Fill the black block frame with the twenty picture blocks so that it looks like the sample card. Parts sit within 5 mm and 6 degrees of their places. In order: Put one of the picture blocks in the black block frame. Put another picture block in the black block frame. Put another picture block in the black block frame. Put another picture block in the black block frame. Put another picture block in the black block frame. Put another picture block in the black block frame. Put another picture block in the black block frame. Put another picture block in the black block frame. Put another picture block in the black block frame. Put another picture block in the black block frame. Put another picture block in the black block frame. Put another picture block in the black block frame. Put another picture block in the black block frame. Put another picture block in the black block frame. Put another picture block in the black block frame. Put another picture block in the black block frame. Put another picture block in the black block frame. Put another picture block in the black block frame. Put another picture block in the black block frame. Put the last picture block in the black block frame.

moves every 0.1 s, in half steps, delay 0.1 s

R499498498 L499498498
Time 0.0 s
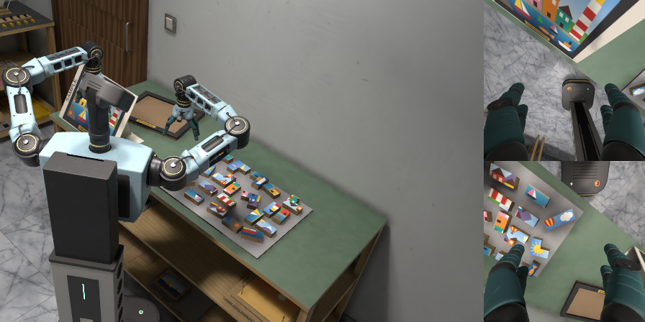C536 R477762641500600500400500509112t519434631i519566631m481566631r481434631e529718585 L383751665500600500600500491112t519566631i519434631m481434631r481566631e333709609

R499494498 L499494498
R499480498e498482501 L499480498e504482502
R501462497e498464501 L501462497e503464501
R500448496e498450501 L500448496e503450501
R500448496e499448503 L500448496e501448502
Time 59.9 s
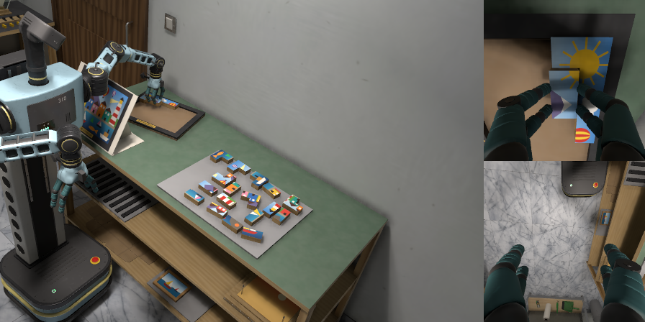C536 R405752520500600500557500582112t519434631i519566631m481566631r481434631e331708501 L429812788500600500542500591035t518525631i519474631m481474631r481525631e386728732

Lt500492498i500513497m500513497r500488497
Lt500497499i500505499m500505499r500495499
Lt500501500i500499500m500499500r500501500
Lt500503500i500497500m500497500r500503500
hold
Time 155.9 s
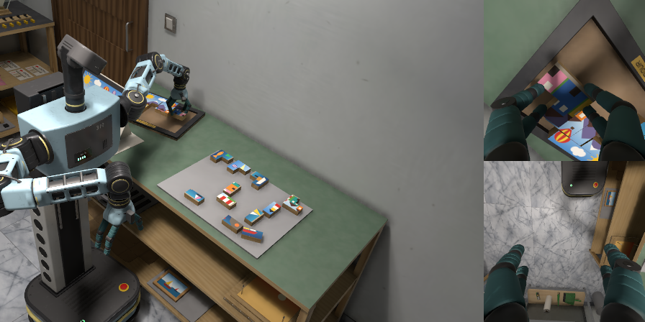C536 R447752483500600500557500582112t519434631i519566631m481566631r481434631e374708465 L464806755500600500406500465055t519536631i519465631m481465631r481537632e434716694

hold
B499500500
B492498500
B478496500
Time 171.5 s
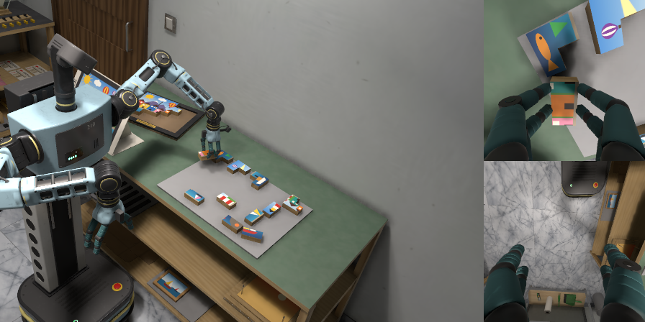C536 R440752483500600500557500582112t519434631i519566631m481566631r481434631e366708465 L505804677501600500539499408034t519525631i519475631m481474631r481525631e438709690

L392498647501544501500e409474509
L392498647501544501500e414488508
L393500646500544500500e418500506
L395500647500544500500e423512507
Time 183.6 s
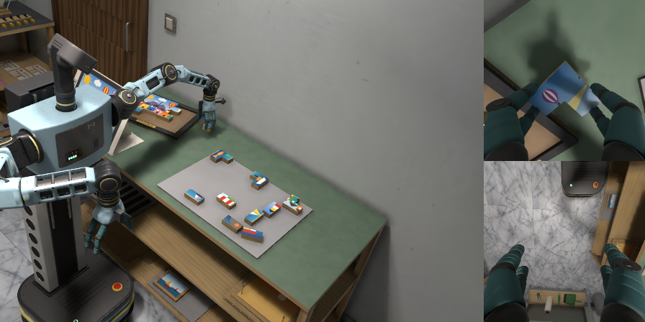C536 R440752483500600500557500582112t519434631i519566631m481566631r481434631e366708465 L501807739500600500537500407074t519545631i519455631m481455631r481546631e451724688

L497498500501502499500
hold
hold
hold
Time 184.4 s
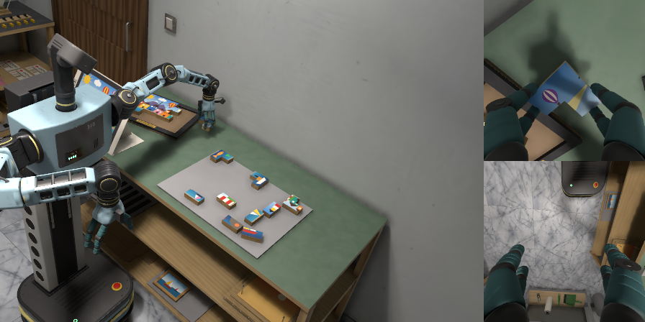C536 R439753484499600500557500582112t519434631i519566631m481566631r481434631e364708467 L500806741500600501536501407074t519545631i519455631m481455631r481546631e448724691

B454511499
B446513499
B441514498
B440514498
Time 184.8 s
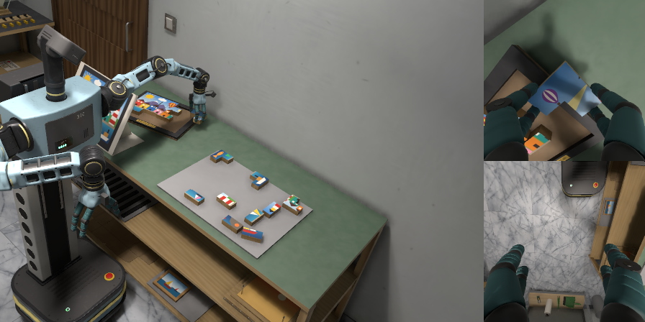C536 R422752502500600500557500582112t519434631i519566631m481566631r481434631e349708484 L484807758501600500536500407074t519545631i519455631m481455631r481546631e434724707

B443513498
B450512499
Li501513500m501513500r501486500 B460510499
B474506499
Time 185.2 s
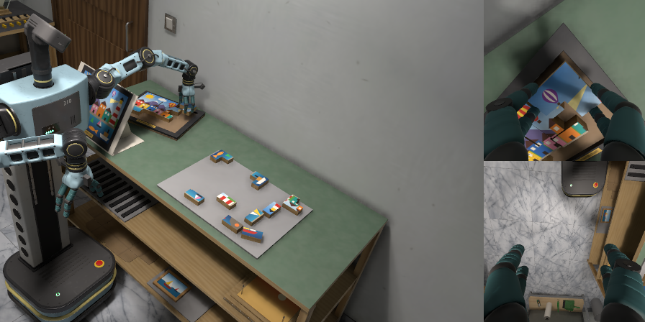C536 R407752518500600500558500582112t519434631i519566631m481566631r481434631e334708500 L470807774501600500535500406074t519545631i519455631m481455631r481546631e420724723

Li501513500m501513500r501486500 B488503499
Li501513500m501513500r501486500
Li501513500m501513500r501486500
Li501513500m501513500r501486500
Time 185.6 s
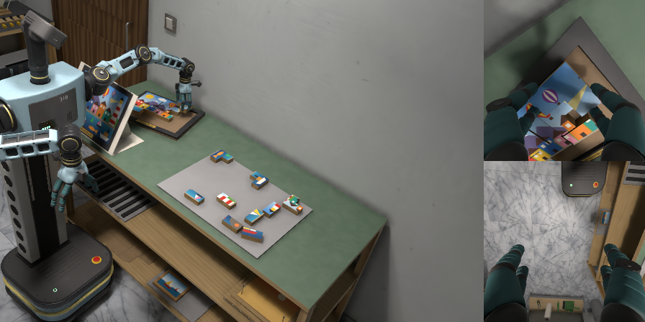C536 R406752519499600500558500582112t519434631i519566631m481566631r481434631e332708502 L469807775500600501535500406074t519545631i519455631m481455631r481546631e418724725

Li501513500m501513500r501486500
Li501513500m501513500r501486500
Li501513500m501513500r501486500
Li501513500m501513500r501486500
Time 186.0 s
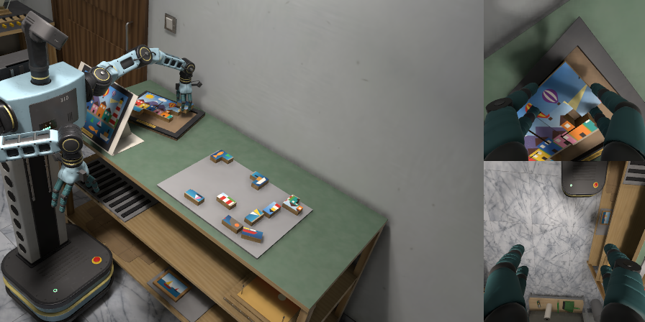C536 R405752520500600500558500582112t519434631i519566631m481566631r481434631e332708502 L469807776501600500535500406074t519545631i519455631m481455631r481546631e418724725

Li501513500m501513500r501486500
Li501513500m501513500r501486500
Li502513500m502513500r502486500
Li502513500m502513500r502486500
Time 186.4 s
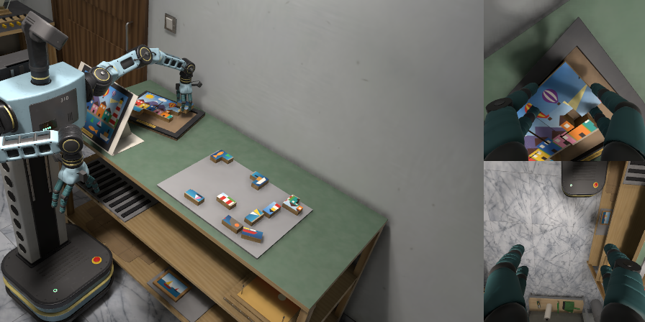C536 R406752520500600500558500582112t519434631i519566631m481566631r481434631e332708502 L469807776500600500535500406074t519545631i519455631m481455631r481546631e418724725

Li502513500m502513500r502486500
Li502513500m502513500r502486500
L497500500i502513500m502513500r502486500
L493502501501500499500i502513500m502513500r502486500
L491506503503498497500i502513500m502513500r502486500
L491508503i502513500m502513500r502486500
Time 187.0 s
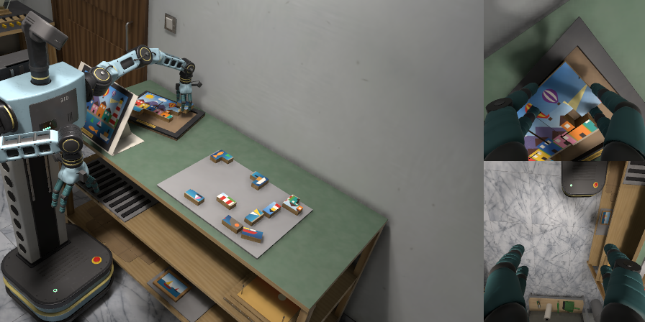C536 R406752520500600500558500582112t519434631i519566631m481566631r481434631e332708502 L469807776501600501535500406074t519545631i519455631m481455631r481546631e417724725

L494510503i502513500m502513500r502486500
L496510501i502513500m502513500r502486500
L497512500i502513500m502513500r502486500
L497514500i502513500m502513500r502486500
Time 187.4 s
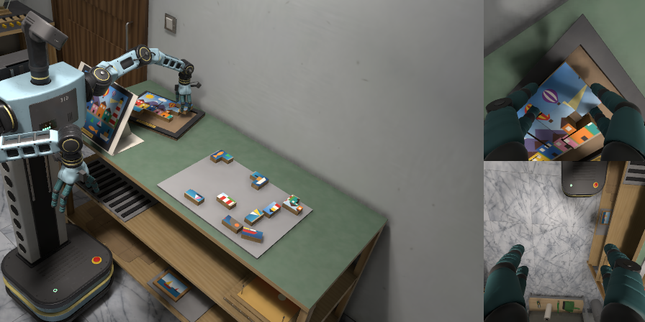C536 R406752520500600500558500582112t519434631i519566631m481566631r481434631e332708502 L468809776502600502536501407074t519545631i519455631m481455631r481546631e418724725

L497514500i502513500m502513500r502486500
L496512499i502513500m502513500r502486500
L490506501i502513500m502513500r502486500
L487502501t499492500i502513500m502513500r502486500
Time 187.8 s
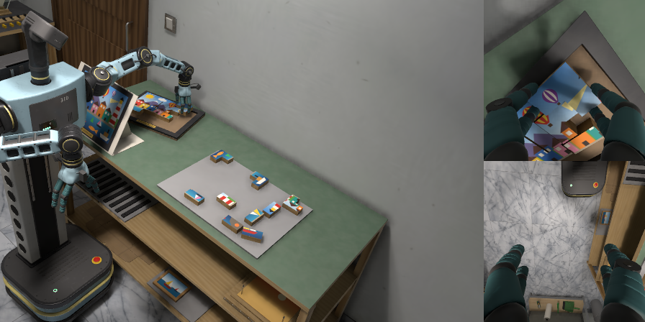C536 R406752520500600500558500582112t519434631i519566631m481566631r481434631e332708502 L468811776502600502536501407074t519545631i519455631m481455631r481546631e418725725

L483498503i502513500m502513500r502486500
L484498501i502513500m502513500r502486500
L489498503i502513500m502513500r502486500
Li502513500m502513500r502486500
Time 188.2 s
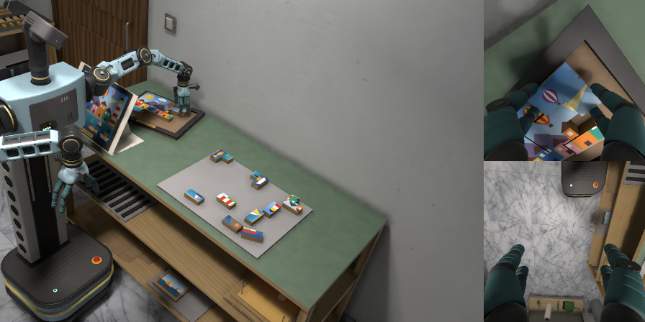C536 R406752520500600500558500582112t519434631i519566631m481566631r481434631e332708502 L466812777502600502536501407074t519545631i519455631m481455631r481546631e417724726

L497498500i502513500m502513500r502486500
Lt499496500i501507500m501507500r501492500
Lt500499500i500501500m500501500r500499500
Lt500502500i500498500m500498500r500502500
Lt500504500i500496500m500496500r500504500
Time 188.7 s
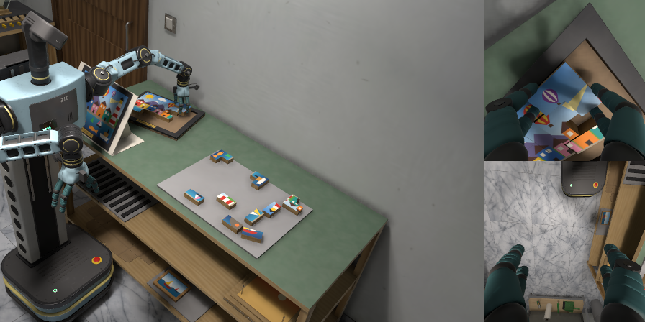C536 R406752520500600500558500582112t519434631i519566631m481566631r481434631e332708502 L466812777502600502536501407078t519547631i519453631m481453631r481548631e417725726

hold
hold
hold
Lt500501500m500499500
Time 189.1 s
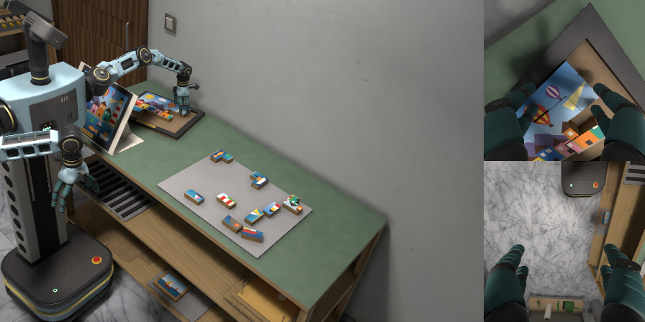C536 R406752520500600500558500582112t519434631i519566631m481566631r481434631e332708502 L466812777502600502536501407083t519550631i519451631m481451631r481550631e417725726

Li500499500m500499500
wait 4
L497498497
hold
hold
hold
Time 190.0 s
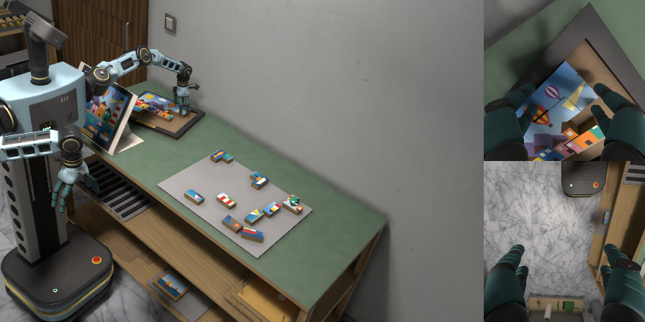C536 R406752520500600500558500582112t519434631i519566631m481566631r481434631e332708502 L466812777502600502536501407084t519550631i519450631m481450631r481550631e417724726

L496490499
L497482497t500495500i500504500m500504500r500495500
L504476485500494500500
L515476469500488500500m500504500r500495500
L532478441500476500500t500496500i500504500m500504500r500495500
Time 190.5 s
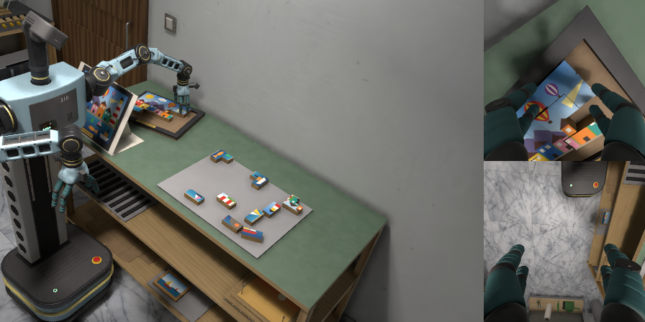C536 R406752520500600500558500582112t519434631i519566631m481566631r481434631e332708502 L467809775501600502538501408077t519546631i519453631m481453631r481546631e416722726

L545480417500466500500i500504500m500504500r500496500
L560484389499454499500t500499500i500501500m500502500r500498500
L568488372499448499500t500495500i500507500m500508500r500492500
L575492362499442499500t500498500i500502500m500502500r500497500
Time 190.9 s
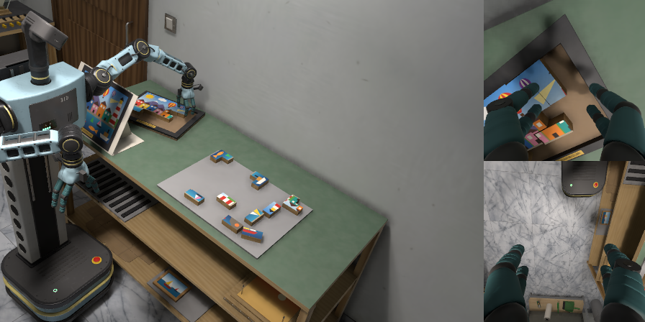C536 R406752520500600500558500582112t519434631i519566631m481566631r481434631e332708502 L475807760501600502557501418071t519543631i519456631m481457631r481542631e416716725

L577494358497440500500t500494500i500509500m500508500r500491500
L578496357497440500500t500501500i500499500m500498500r500503500
L578498357497440500500t500502500e538528482
L578500357497440500500r500505500e544542479
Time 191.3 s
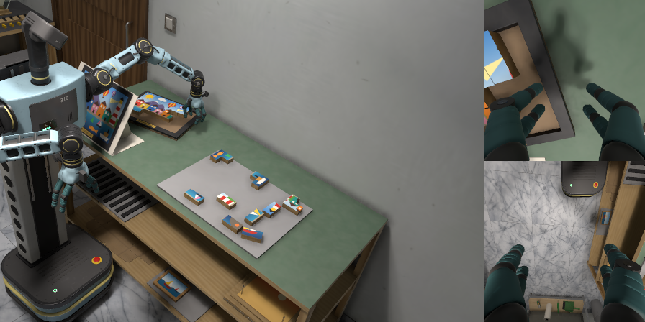C536 R406752520500600500558500582112t519434631i519566631m481566631r481434631e332708502 L490806736500600502582501443066t519541631i519459632m481459631r481541631e421717723

L578500357499438499500
L578500357499438499500
L578502357499438499500
L578502357499438499500
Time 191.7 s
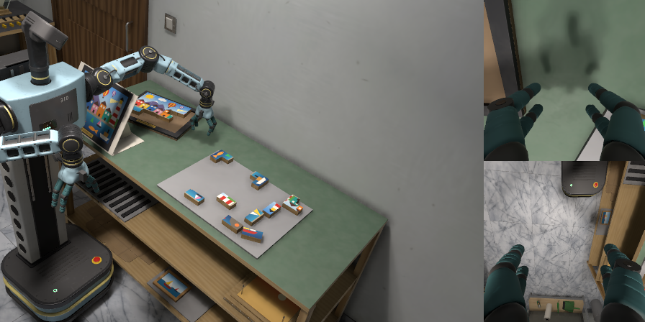C536 R406752520500600500558500582112t519434631i519566631m481566631r481434631e332708502 L501807716499600501595501469068t519542631i519458631m481458631r481542631e429725718

L577504358499440499500
L571506369500444497500
L561506385500452497500
L546508410500462497500
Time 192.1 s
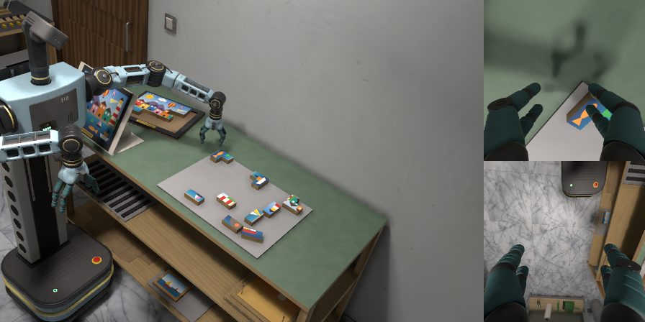C536 R406752520500600500558500582112t519434631i519566631m481566631r481434631e332708502 L513808696499600501600501500068t519542631i519458631m481458631r481542631e439737708

L531508437500474497500
L517506463500484497500
hold
hold
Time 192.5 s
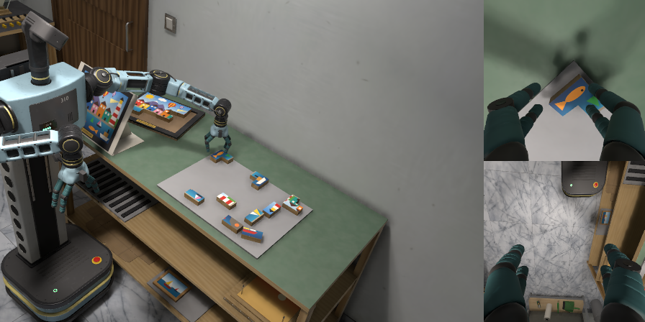C536 R406752520500600500558500582112t519434631i519566631m481566631r481434631e331708502 L518809688500600501599500512068t519542631i519458631m481458631r481542631e443741702

hold
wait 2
B503500500
B509499500
B516498500
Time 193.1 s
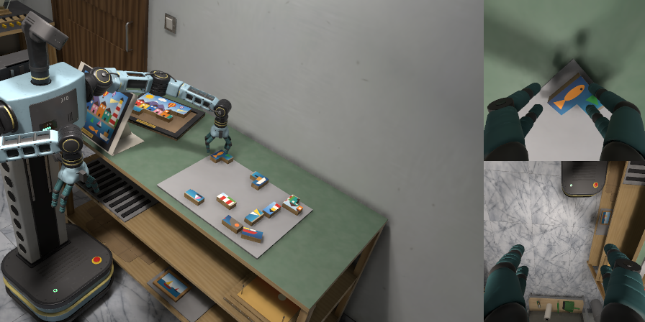C536 R406752520500600500558500582112t519434631i519566631m481566631r481434631e333708502 L518809687501600500599499512068t519542631i519458631m481458631r481542631e444741701

B523498500
B529497500
B535496501
B540496501
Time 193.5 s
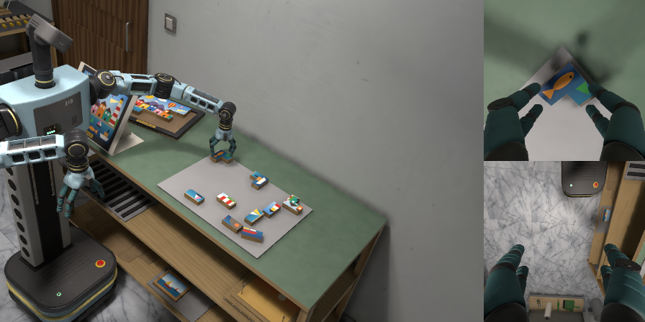C536 R414752513500600500558500582112t519434631i519566631m481566631r481434631e342708494 L526809680500600500599500512068t519542631i519458631m481458631r481542631e453741693

B545496501
B550495500
B554494500
B556494500
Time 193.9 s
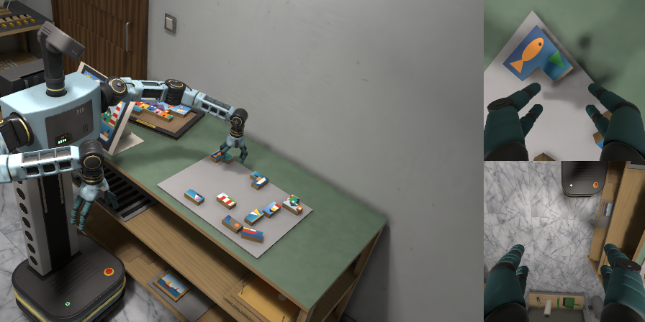C536 R429752500500600500558500582112t519434631i519566631m481566631r481434631e357708480 L541809668500600500599499512068t519542631i519458631m481458631r481542631e468741680

B558494501
B560494501
B562494501
B562494500
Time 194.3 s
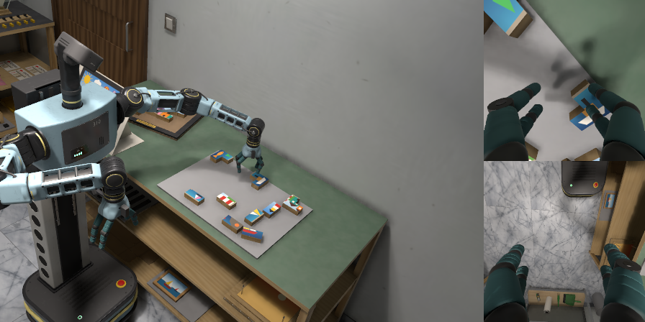C536 R448752484500600500557500582112t519434631i519566631m481566631r481434631e376708464 L559809652500600500599499512068t519542631i519458631m481458631r481542631e487741664

B561494500
B559494501
B557494501
B554494501
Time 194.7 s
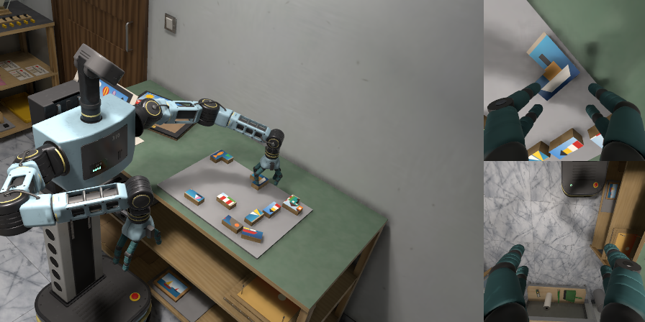C536 R468752467500600500557500582112t519434631i519566631m481566631r481434631e396708447 L579809635500600501599500512068t519542631i519458631m481458631r481542631e506741648

B551495500
B547495500
B542496500
B536496501
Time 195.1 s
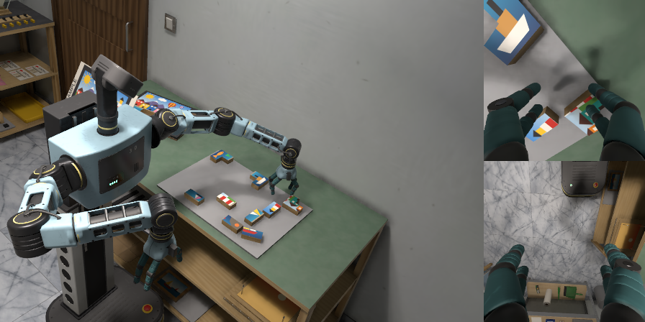C536 R483752453500600500557500582112t519434631i519566631m481566631r481434631e411708434 L594809622500600501599500512068t519542631i519458631m481458631r481542631e521741634

B530497501
B524497500
B518498500
B512499500
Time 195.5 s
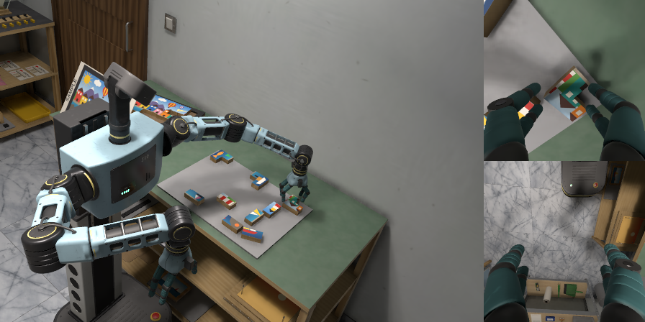C536 R492752446500600500557500582112t519434631i519566631m481566631r481434631e419708427 L603809614500600500599500513068t519542631i519458631m481458631r481542631e529741628

hold
hold
hold
hold
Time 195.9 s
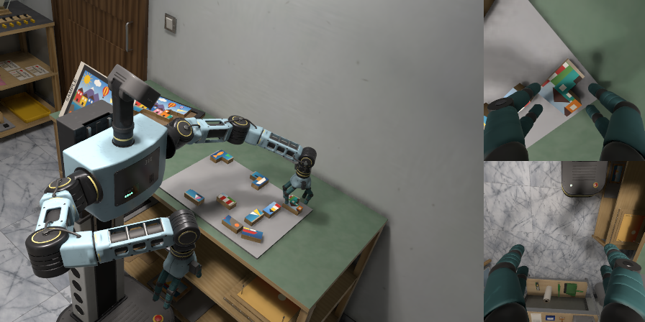C536 R494752445500600500557500582112t519434631i519566631m481566631r481434631e420708426 L605809613500600500599500513068t519542631i519458631m481458631r481542631e530741627

hold
hold
L497500500
L494504500
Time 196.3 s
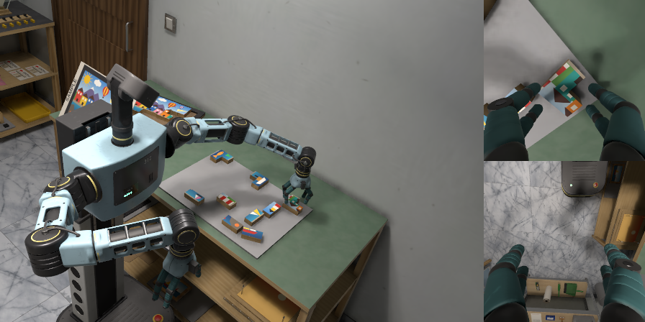C536 R494752444500600500557500582112t519434631i519566631m481566631r481434631e420708426 L605809613500600500599500513068t519542631i519458631m481458631r481542631e530741627

L494508500
L493512498
L496514498
L496514498
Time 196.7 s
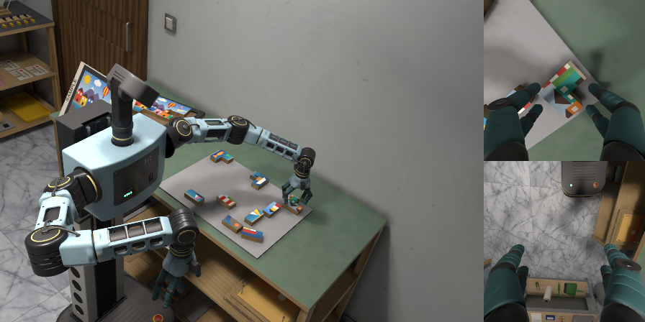C536 R494752444500600500557500582112t519434631i519566631m481566631r481434631e420708426 L604811613500600500599500513068t519542631i519458631m481458631r481542631e530741627

L496514498
L496514498
L497514500
L497514500
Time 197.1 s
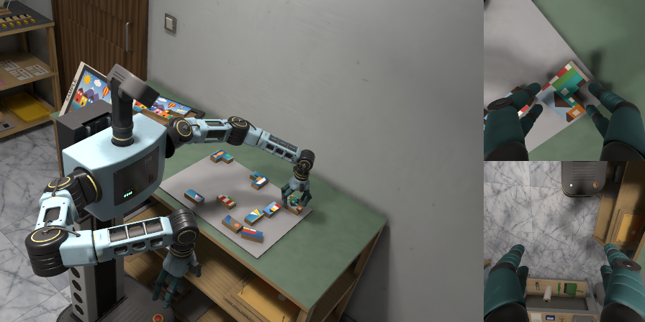C536 R494752444500600500557500582112t519434631i519566631m481566631r481434631e420708426 L604813613500600500599500513068t519542631i519458631m481458631r481542631e530742626

L497512500
L497508500
hold
hold
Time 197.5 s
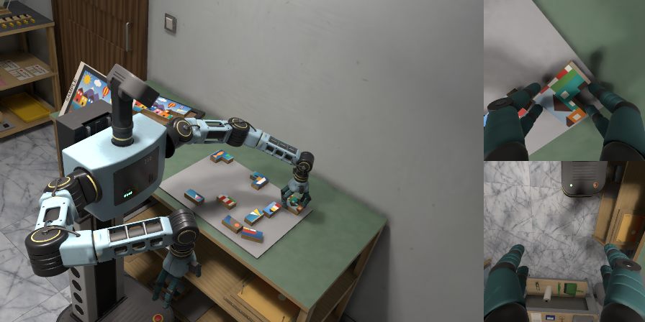C536 R494752444500600500557500582112t519434631i519566631m481566631r481434631e420708426 L604816613500600500599500513068t519542631i519458631m481458631r481542631e530743625

Lt500493500i500506500m500507500r500493500
Lt500488500i500511500m500511500r500488500
Lt500488500i500511500m500512500r500488500
Lt500500499i500502500m500502500r500498500
